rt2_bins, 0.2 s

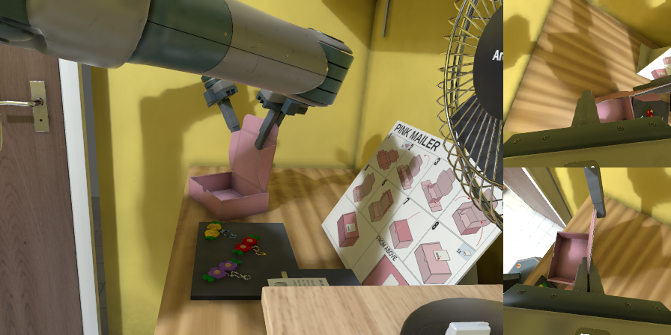R 772 20 163, -2 45 -89, 94 -31 -17, 2. L 835 154 147, 13 -45 -88, -34 -86 39, 0. Base. Camera -41 -614 416, 74 60 -30, 64 -77 5

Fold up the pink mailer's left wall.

0 128 128 128 128 128 128 255 106 129 130 130 124 129 255 128 128 128
